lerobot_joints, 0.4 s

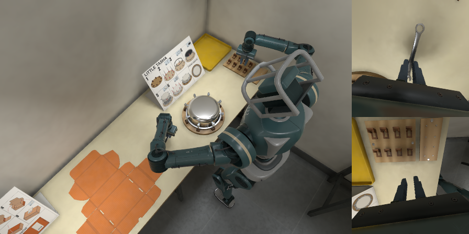R joints 65 63 -64 98 79 -95 102, 458 -356 163, 0 0 -100, -94 -35 0, 18. L joints 91 60 -117 104 84 -64 161, 426 309 61, 0 0 -100, 90 44 0, 12. Torso joints 471. Base. Camera -118 596 1381, 40 -27 -88, -64 -76 -6
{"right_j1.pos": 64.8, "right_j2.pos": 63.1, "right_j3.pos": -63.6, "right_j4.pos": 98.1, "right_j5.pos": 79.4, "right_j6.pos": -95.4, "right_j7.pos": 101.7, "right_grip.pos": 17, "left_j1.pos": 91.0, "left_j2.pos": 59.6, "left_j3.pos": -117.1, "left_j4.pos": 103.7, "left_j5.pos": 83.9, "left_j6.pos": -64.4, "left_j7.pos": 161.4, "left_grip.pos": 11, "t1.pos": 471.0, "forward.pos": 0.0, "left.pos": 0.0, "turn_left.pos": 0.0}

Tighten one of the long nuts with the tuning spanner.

{"right_j1.pos": 64.5, "right_j2.pos": 63.1, "right_j3.pos": -63.7, "right_j4.pos": 98.0, "right_j5.pos": 79.3, "right_j6.pos": -95.1, "right_j7.pos": 101.6, "right_grip.pos": 17, "left_j1.pos": 98.3, "left_j2.pos": 60.5, "left_j3.pos": -112.2, "left_j4.pos": 108.8, "left_j5.pos": 89.3, "left_j6.pos": -74.8, "left_j7.pos": 156.5, "left_grip.pos": 0, "t1.pos": 473.0, "forward.pos": 0.0, "left.pos": 0.0, "turn_left.pos": 0.0}
